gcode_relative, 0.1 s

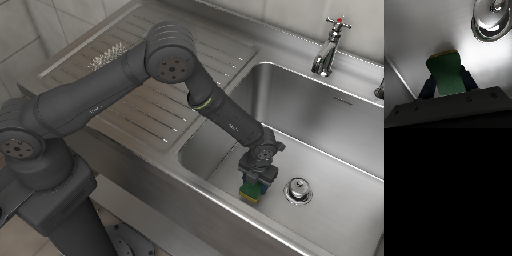R 401 -458 40, 0 1 -100, 0 -100 -1, 54. Camera -199 -688 1084, 50 39 -77, 58 -81 -4

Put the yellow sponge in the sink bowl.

G91 G1 X-0.2 Y0.1 Z-5.6 A0.0 B0.0 C0.0 S53.0
